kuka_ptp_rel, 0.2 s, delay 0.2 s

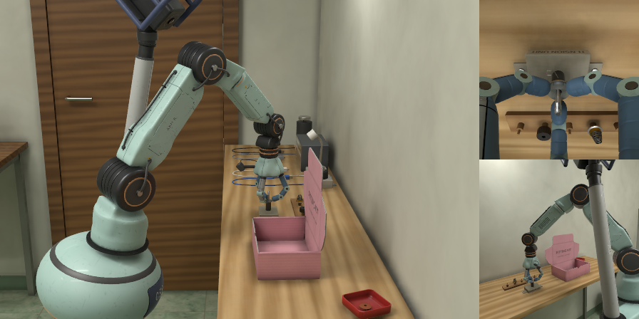R joints -46 22 104 -11 46 -13, 320 346 49, 1 1 -100, 40 91 1, 20, tips 0 -19 132, 15 8 133, -16 9 133. Torso joints 162. Base. Camera 394 -1421 681, -9 96 -27, 100 9 0

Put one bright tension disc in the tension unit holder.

GRIP(20.5)
SET_thumb({thumb_x 0.0, thumb_y -3.2, thumb_z 1.5})
SET_index({index_x 5.4, index_y 3.0, index_z 2.7})
SET_middle({middle_x -5.2, middle_y 3.5, middle_z 2.8})
